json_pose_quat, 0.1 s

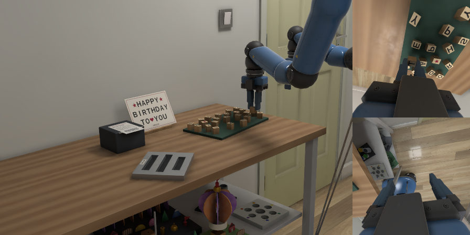R 550 -291 98, 0 0 -100, 0 -100 0, 94. L 525 27 65, 1 0 -100, 99 16 1, 21. Base. Camera -536 1363 505, 73 -63 -27, -66 -75 -4
{"right": {"position": [0.550, -0.291, 0.098], "rotation": [0.000, -1.000, 0.000, 0.000], "gripper": 0.094}, "left": {"position": [0.525, 0.027, 0.065], "rotation": [0.000, 0.648, 0.762, 0.004], "gripper": 0.021}, "base": [0.000, 0.000, 0.000]}

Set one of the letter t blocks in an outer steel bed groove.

{"right": {"position": [0.549, -0.291, 0.098]}, "left": {"position": [0.523, 0.035, 0.067], "rotation": [0.000, 0.662, 0.749, 0.003], "gripper": 0.000}}
